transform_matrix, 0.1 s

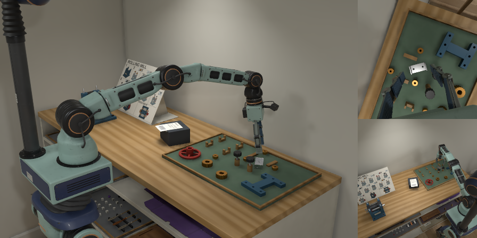R 732 -212 102, 9 -14 -99, -81 -59 1, 81. Base. Camera -523 -1227 830, 59 72 -36, 77 -63 -1
matrix: 0.584 -0.806 0.095 0.732 -0.794 -0.591 -0.142 -0.212 0.171 0.008 -0.985 0.102; gripper: 0.081
base: 0.000 0.000 0.000

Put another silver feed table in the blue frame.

matrix: 0.584 -0.806 0.095 0.733 -0.794 -0.591 -0.142 -0.214 0.171 0.008 -0.985 0.088
